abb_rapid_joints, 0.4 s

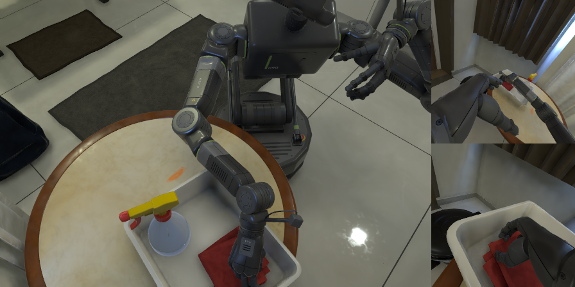R joints 101 22 -65 61 -143 68 -112, 833 -170 701, 21 18 -96, 89 -43 12, 29, tips 15 25 124, 23 69 125, 7 69 125, -10 41 66, -21 39 60. L joints 108 38 -22 132 -96 91 -74, 434 62 1019, 2 -85 -53, -100 1 -5, 96, tips 15 12 123, 21 -106 124, 4 -106 125, -13 -107 122, -28 -104 102. Torso joints 47. Camera 1023 -284 1581, -57 3 -82, 4 100 0
T_ROB_R: MoveAbsJ [101.4,21.7,-64.8,60.9,-143.3,67.8,-112.0], vmax, fine, tool0;
T_ROB_R: g_MoveTo 29.5;
T_ROB_R: Set_thumb [14.9,24.6,124.3];
T_ROB_R: Set_index [23.4,69.3,125.2];
T_ROB_R: Set_middle [6.7,68.9,125.1];
T_ROB_R: Set_ring [-9.9,40.6,66.1];
T_ROB_R: Set_little [-21.4,39.1,59.6];
T_ROB_L: MoveAbsJ [108.1,38.5,-21.6,131.8,-95.7,91.0,-74.5], vmax, fine, tool0;
T_ROB_L: g_MoveTo 96.0;
T_ROB_L: Set_thumb [15.0,11.9,123.1];
T_ROB_L: Set_index [21.1,-105.6,124.2];
T_ROB_L: Set_middle [4.0,-106.2,125.3];
T_ROB_L: Set_ring [-12.6,-106.9,121.5];
T_ROB_L: Set_little [-28.2,-104.4,102.2];
Set_torso [47.4];

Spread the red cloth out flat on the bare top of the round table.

T_ROB_R: MoveAbsJ [101.2,21.6,-65.0,60.7,-143.4,67.6,-111.9], vmax, fine, tool0;
T_ROB_R: g_MoveTo 26.7;
T_ROB_R: Set_thumb [14.9,26.8,124.2];
T_ROB_R: Set_index [23.4,67.3,125.2];
T_ROB_R: Set_middle [6.7,65.9,125.1];
T_ROB_R: Set_ring [-10.0,40.6,66.2];
T_ROB_R: Set_little [-21.2,39.1,60.0];
